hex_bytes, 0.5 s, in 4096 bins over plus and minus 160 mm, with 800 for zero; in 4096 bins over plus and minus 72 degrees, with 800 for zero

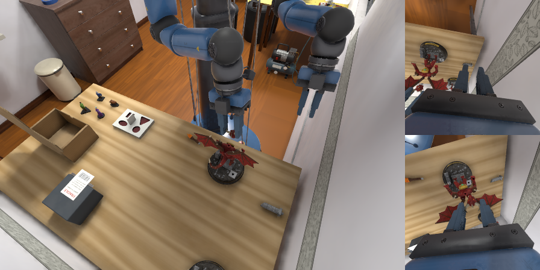R 62 459 326, 10 94 -34, 83 -26 -49, 35. L 287 458 388, -9 90 -44, 89 -12 -43, 22. Base. Camera 687, -3 83 56, 100 4 0

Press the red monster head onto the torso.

8277C68D4966671773FF186885B81D79D850816C4B800800800
